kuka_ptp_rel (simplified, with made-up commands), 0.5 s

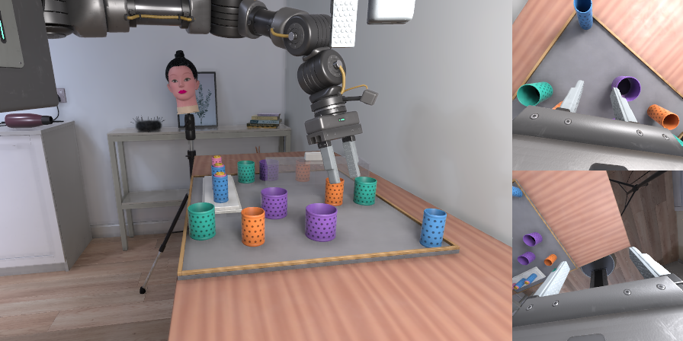R joints 124 11 -118 82 -74 36 158, 574 -136 1134, 0 0 -100, 0 -100 0, 110. L joints 94 33 -112 80 -52 6 88, 654 242 914, 23 -23 -94, -78 -63 -4, 50. Torso joints 752. Camera 517 -375 1094, -6 96 -27, 100 6 -1

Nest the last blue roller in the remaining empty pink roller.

R: PTP_REL {A1 -0.20, A2 0.07, A3 0.02, A4 0.14, A5 0.13, A6 -0.23, A7 0.13}
L: PTP_REL {A1 -5.24, A2 -16.48, A3 0.36, A4 -30.93, A5 6.01, A6 7.95, A7 1.29}
SET_torso({t1 1.9})
